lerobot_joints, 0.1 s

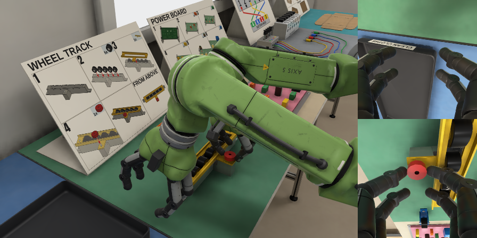R joints -26 11 29 61 111 143 161, 494 -55 64, -7 -25 -97, 97 -26 0, 26, tips 18 -21 146, 18 21 147, -18 19 146, -18 -19 146. L joints -1 17 1 96 142 114 130, 604 184 106, 36 -1 -93, -91 23 -36, 60, tips 18 38 147, 18 -38 147, -18 -38 147, -18 38 147. Torso joints 769. Base. Camera 407 569 528, 29 -80 -52, -94 -34 0
{"right_j1.pos": -25.6, "right_j2.pos": 11.0, "right_j3.pos": 29.5, "right_j4.pos": 60.6, "right_j5.pos": 111.4, "right_j6.pos": 143.1, "right_j7.pos": 161.0, "right_grip.pos": 20, "right_thumb_x.pos": 18.2, "right_thumb_y.pos": -21.0, "right_thumb_z.pos": 146.4, "right_index_x.pos": 18.4, "right_index_y.pos": 20.7, "right_index_z.pos": 146.6, "right_middle_x.pos": -18.4, "right_middle_y.pos": 19.5, "right_middle_z.pos": 146.4, "right_ring_x.pos": -18.4, "right_ring_y.pos": -19.4, "right_ring_z.pos": 146.4, "left_j1.pos": -1.5, "left_j2.pos": 17.3, "left_j3.pos": 1.3, "left_j4.pos": 96.1, "left_j5.pos": 142.5, "left_j6.pos": 114.2, "left_j7.pos": 130.3, "left_grip.pos": 47, "left_thumb_x.pos": 18.4, "left_thumb_y.pos": 37.8, "left_thumb_z.pos": 146.8, "left_index_x.pos": 18.4, "left_index_y.pos": -37.8, "left_index_z.pos": 146.8, "left_middle_x.pos": -18.4, "left_middle_y.pos": -37.8, "left_middle_z.pos": 146.8, "left_ring_x.pos": -18.4, "left_ring_y.pos": 37.8, "left_ring_z.pos": 146.8, "t1.pos": 768.6, "forward.pos": 0.0, "left.pos": 0.0, "turn_left.pos": 0.0}

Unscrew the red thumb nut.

{"right_j1.pos": -25.8, "right_j2.pos": 10.4, "right_j3.pos": 29.9, "right_j4.pos": 60.9, "right_j5.pos": 111.7, "right_j6.pos": 141.9, "right_j7.pos": 158.0, "right_grip.pos": 18, "right_thumb_x.pos": 18.2, "right_thumb_y.pos": -22.0, "right_thumb_z.pos": 146.4, "right_index_x.pos": 18.4, "right_index_y.pos": 18.7, "right_index_z.pos": 146.6, "right_middle_x.pos": -18.4, "right_middle_y.pos": 14.5, "right_middle_z.pos": 146.4, "right_ring_x.pos": -18.4, "right_ring_y.pos": -14.4, "right_ring_z.pos": 146.4, "left_j1.pos": -1.5, "left_j2.pos": 17.3, "left_j3.pos": 1.4, "left_j4.pos": 96.2, "left_j5.pos": 142.4, "left_j6.pos": 114.2, "left_j7.pos": 130.3, "left_grip.pos": 47, "left_thumb_x.pos": 18.4, "left_thumb_y.pos": 38.0, "left_thumb_z.pos": 146.5, "left_index_x.pos": 18.4, "left_index_y.pos": -38.2, "left_index_z.pos": 146.9, "left_middle_x.pos": -18.4, "left_middle_y.pos": -38.2, "left_middle_z.pos": 146.9, "left_ring_x.pos": -18.4, "left_ring_y.pos": 38.1, "left_ring_z.pos": 146.9, "t1.pos": 768.5, "forward.pos": 0.1, "left.pos": -0.1, "turn_left.pos": 0.0}
